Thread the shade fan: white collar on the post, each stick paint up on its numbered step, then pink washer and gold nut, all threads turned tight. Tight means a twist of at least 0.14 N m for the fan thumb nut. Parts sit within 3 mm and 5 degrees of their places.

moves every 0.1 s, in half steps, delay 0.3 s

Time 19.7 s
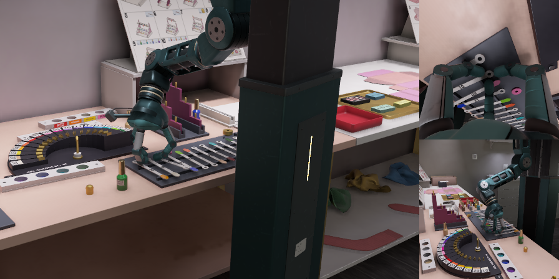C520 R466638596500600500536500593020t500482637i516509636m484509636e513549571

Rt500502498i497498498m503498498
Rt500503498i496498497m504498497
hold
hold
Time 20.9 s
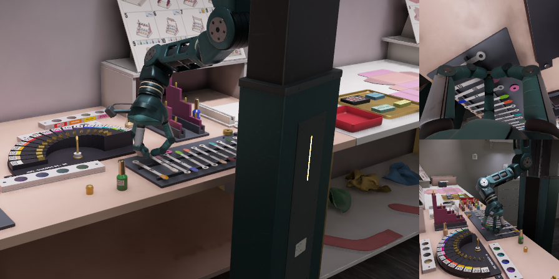C520 R466634596500600500532500595010t500487636i511507636m488507636e514549570

R492496506502460501500
R494496506502460501500
R494498506502460501500
R492498506501460503500
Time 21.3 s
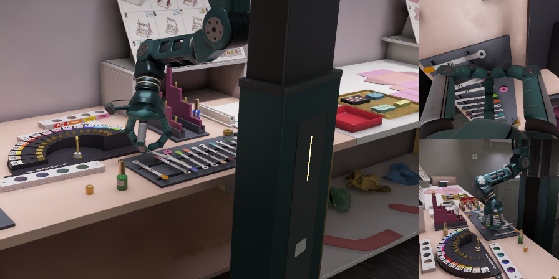C520 R465632598499600501507499600010t500487636i511507636m488507636e511550573

R491498508501462503500
R491500508504462501500
R492502506504460501500
R492500506504460501500
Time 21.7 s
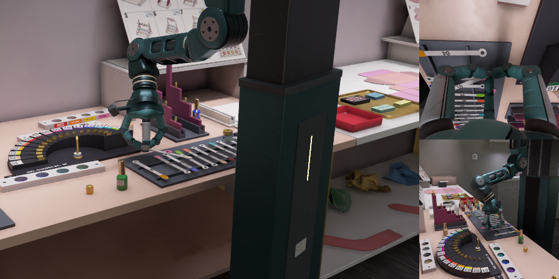C520 R463632599497600502474498597010t500487636i511507636m488507636e508550577

R491500508504462501500
R494500506504462501500
R494500506504460501500
R493498508506460502500
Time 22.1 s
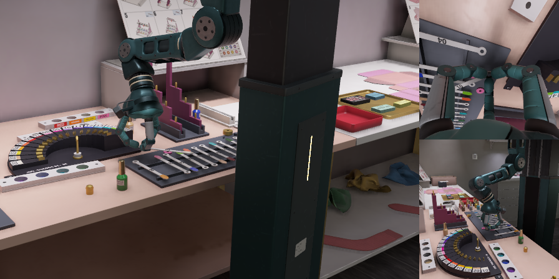C520 R461632601495600503448495585010t500487636i511507636m488507636e505550579

R491498508506462502500
R492496506506462502500
R494494506506460500500
R494492506508460501500
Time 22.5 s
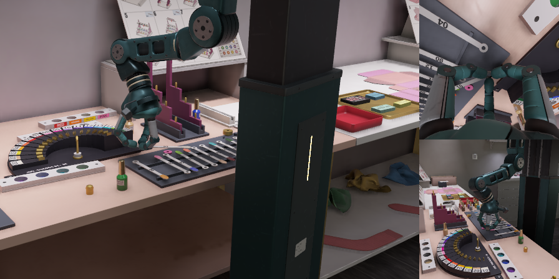C520 R460632602493600505429492570010t500487636i511507636m488507636e504550579

R494490506508462501500
R494490506506462500500
R494488506506462500500
R492488506508462501500
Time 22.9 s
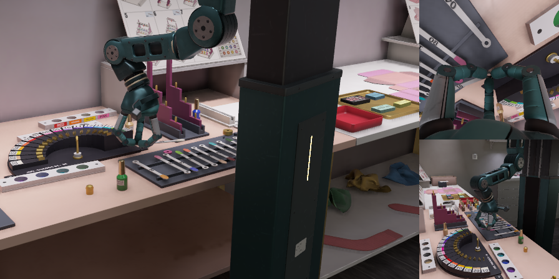C520 R458630604490599507410488543010t500487636i511507636m488507636e504550579

R492486506508462501500
R490484505507460498500
R491484503508460496500
R489484503506462496500
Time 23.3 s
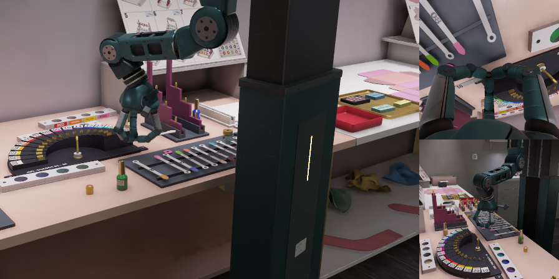C520 R457628605488599509403487520010t500487636i511507636m488507636e505550579

R487482500506462496500
R485480501506462496500
R485482500504462493500
R485482500504462493500
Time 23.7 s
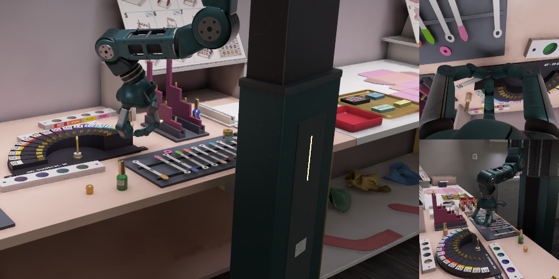C520 R455625606488599510401488491010t500487636i511507636m488507636e505550578

R484484499502460492500
R484484499502460494500
R482486498502462494500
R482490496502462494500t500503498i496499499
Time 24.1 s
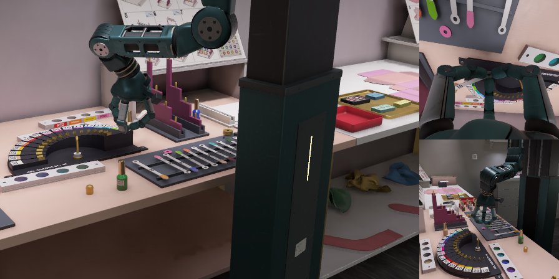C520 R451620606489599510409494460010t500487636i511507636m488507636e504550579

R480492498500462494500
R482496498500460494500
R482498498500460494500
R482500496502462494500
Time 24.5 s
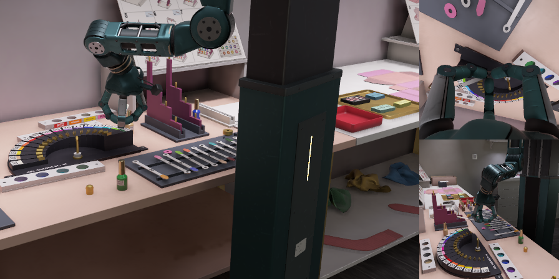C520 R448618605491599508421498439010t500487636i511507636m488507636e503550579

R480502496501462496500
R480504496499460496500
R482504498499460497500
R482504498499462497500i496499497m504498498
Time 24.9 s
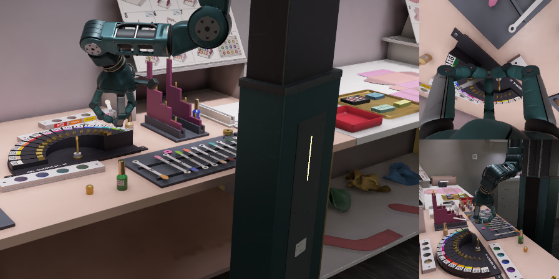C520 R444618605494600506444502417010t500487636i511506637m488507636e502550579

R482504496499462497500
R480502496501460498500
R480502498501460498500
R482500498501460498500
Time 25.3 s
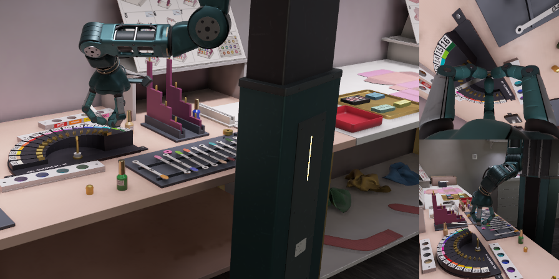C520 R440618604496600504470502405010t500487636i511506636m488507636e502550579

R482500496501462498500
R482500496501462498500
R482500496499460497500
R482498498499460497500
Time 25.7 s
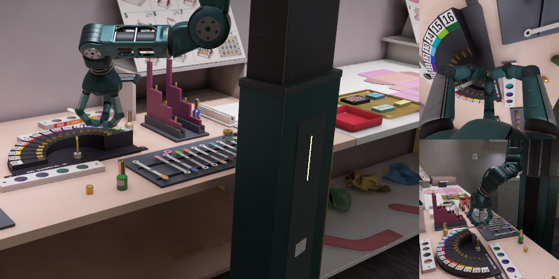C520 R436619603496600503495503400010t500487636i511506636m488507636e502550579

R482498498500460500500
R482498496500462500500
R482498496500462500500
R480496498500460500500i496499497m504499498
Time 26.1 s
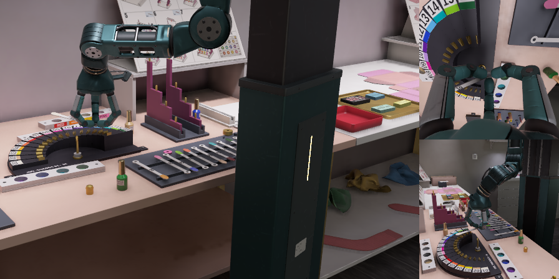C520 R432619603498600502527502404010t500487636i511506636m488507636e503550578

R482498498500460500500i496499497
R482500496498460499500i496499497
R482502496498460499500i496499497
R482504498500462500500i496499497
